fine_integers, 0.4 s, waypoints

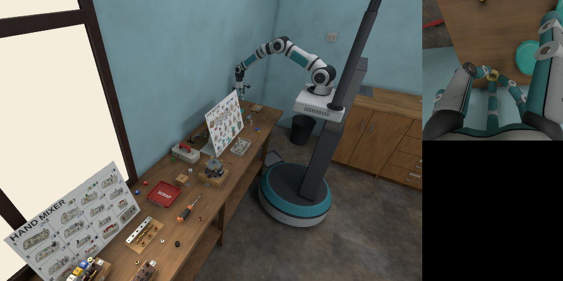R 699 -157 65, 0 0 -100, 86 52 0, 21, tips 0 -18 147, 106 -34 135, 11 15 147, -11 16 147, -106 -35 135. Base. Camera -15 1565 958, 39 -70 -60, -86 -50 2
69926,-15667,6467,15448,27330,-20,2146,0,-1755,14661,10569,-3432,13513,1124,1534,14661,-1135,1601,14665,-10598,-3477,13467,0,0,0

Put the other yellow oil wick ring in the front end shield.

69279,-15053,10327,15450,27333,-21,590,0,-1498,14535,10564,-3420,13521,953,1342,14542,-950,1411,14545,-10587,-3484,13476,-6,-4,0
